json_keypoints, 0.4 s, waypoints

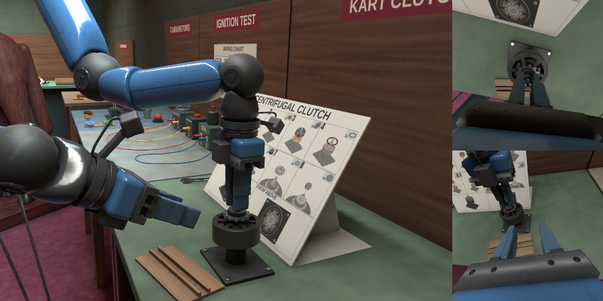R 529 -25 1006, 54 69 -48, 79 -62 0, 44. L 572 130 967, -1 1 -100, 70 -71 -1, 16. Base. Camera 744 -508 1234, -28 93 -25, 96 30 2
{"right": {"points": [463.3, -107.6, 1063.4, 503.4, -5.3, 1005.5, 553.8, -45.0, 1005.7]}, "left": {"points": [573.2, 129.6, 1087.4, 584.5, 117.4, 967.2, 559.4, 143.1, 967.6]}, "base": [0.0, 0.0, 0.000]}

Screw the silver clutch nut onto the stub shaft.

{"right": {"points": [463.3, -107.3, 1063.6, 503.4, -5.2, 1005.5, 553.8, -44.9, 1005.7]}, "left": {"points": [573.1, 129.9, 1087.1, 572.3, 114.3, 967.1, 571.9, 146.3, 967.2]}, "base": [0.0, 0.1, 0.000]}
